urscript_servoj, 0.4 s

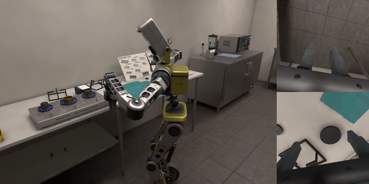R joints 79 114 -83 75 -91 82 -135, 169 -726 133, 1 -14 -99, 99 13 -1, 98. L joints 57 72 -43 127 91 -108 102, 331 301 162, 0 0 -100, -77 63 0, 30. Torso joints 434. Base. Camera -34 1301 702, 18 -91 -37, -98 -19 -3
servoj([1.3820, 1.9810, -1.4548, 1.3165, -1.5926, 1.4373, -2.3514]) # right
rq_move(27) # right
servoj([0.9862, 1.2640, -0.7453, 2.2245, 1.5949, -1.8798, 1.7798]) # left
rq_move(185) # left
set_torso([0.434])
set_base([0.000, 0.000, 0.0000])

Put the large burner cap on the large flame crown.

servoj([1.3350, 1.8981, -1.5631, 1.2457, -1.7111, 1.2287, -2.0730]) # right
set_base([0.000, 0.000, -0.0003])
